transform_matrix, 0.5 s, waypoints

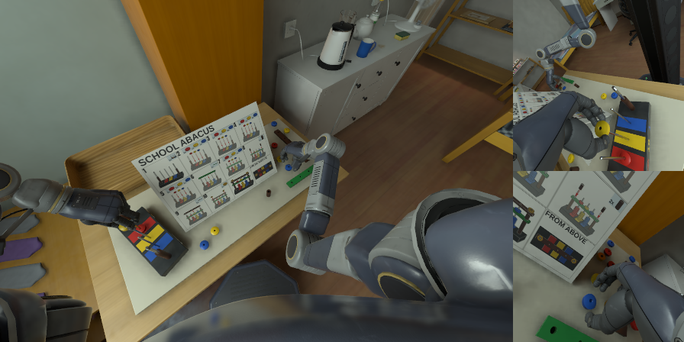R 509 -237 49, 0 0 -100, 91 41 0, 46, tips 15 17 124, 24 77 126, 6 77 125, -10 40 66, -21 39 60. L 317 302 194, 0 0 -100, 15 99 0, 22, tips 15 -28 124, 24 -64 125, 5 -64 125, -10 -43 56, -22 -42 50. Base. Head -11 57. Camera 101 -13 690, 53 -11 -84, -20 -98 0
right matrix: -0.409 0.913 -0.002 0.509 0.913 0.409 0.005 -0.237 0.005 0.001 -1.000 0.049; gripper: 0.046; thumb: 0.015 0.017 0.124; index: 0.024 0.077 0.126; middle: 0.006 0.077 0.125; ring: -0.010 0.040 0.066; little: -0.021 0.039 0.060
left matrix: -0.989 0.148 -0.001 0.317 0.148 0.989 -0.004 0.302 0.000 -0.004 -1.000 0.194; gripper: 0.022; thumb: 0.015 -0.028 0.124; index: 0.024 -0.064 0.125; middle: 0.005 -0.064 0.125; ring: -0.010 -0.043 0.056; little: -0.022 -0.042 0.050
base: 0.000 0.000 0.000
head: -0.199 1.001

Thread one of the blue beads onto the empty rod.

right matrix: -0.409 0.913 -0.002 0.509 0.913 0.409 0.005 -0.237 0.005 0.000 -1.000 0.049; gripper: 0.045
left matrix: -0.989 0.147 0.000 0.317 0.147 0.989 -0.003 0.302 -0.001 -0.003 -1.000 0.175; gripper: 0.007; thumb: 0.016 -0.042 0.120; index: 0.023 -0.058 0.123; middle: 0.006 -0.056 0.122
head: -0.202 1.001
